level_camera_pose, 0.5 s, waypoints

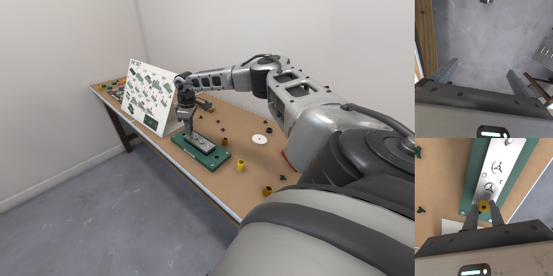R -78 408 542, 0 100 0, -20 0 -98, 26. L -424 123 66, 0 100 0, -70 0 -72, 110. Base. Head -46 40. Camera 1267, 0 64 76, 100 0 0
R480602385500600500480500402026 L394531267500600500430500428110 B500500500 E500500

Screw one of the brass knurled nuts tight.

R480602385500600500514500401038
